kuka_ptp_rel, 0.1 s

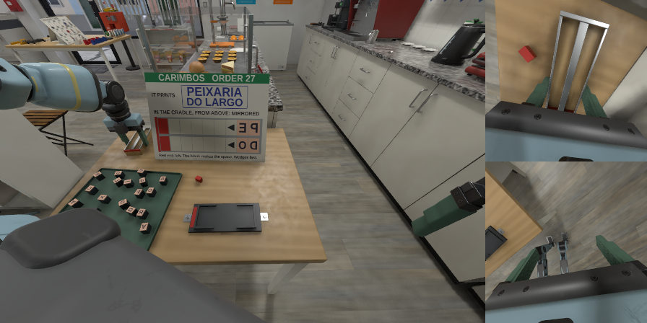R joints 138 52 -80 123 -68 104 -106, 400 -219 215, 0 0 -100, 0 -100 0, 110. L joints -25 123 16 60 131 -63 10, 510 640 21, 0 0 -100, 48 -88 0, 59. Torso joints 337. Base. Camera 211 33 440, 64 29 -71, 41 -91 0

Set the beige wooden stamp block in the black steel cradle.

L: PTP_REL {A1 0.25, A2 0.02, A3 -0.07, A4 0.05, A5 -0.06, A6 -0.15, A7 0.05}
L: GRIP(48.0)
